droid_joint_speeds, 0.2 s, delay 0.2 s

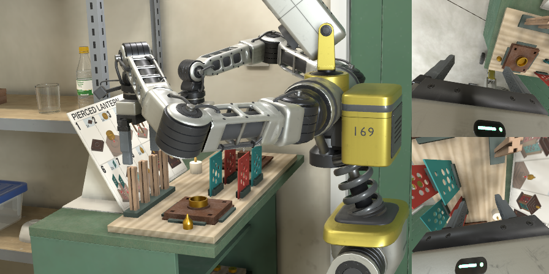R joints 110 32 -108 98 -74 81 -35, 448 -117 990, 0 0 -100, 99 14 0, 64. L joints 100 69 -74 113 103 -111 47, 370 310 1080, 0 0 -100, 1 -100 0, 110. Torso joints 399. Base. Camera -365 1546 1440, 41 -88 -23, -91 -42 -4

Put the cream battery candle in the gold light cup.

[-0.07, 0.26, -0.17, -0.43, -0.02, -0.04, -0.54, 0.43, 0.00, 0.00, 0.00, -0.01, 0.00, 0.00, 0.00, 0.00, -0.002, 0.000, 0.000, 0.00]
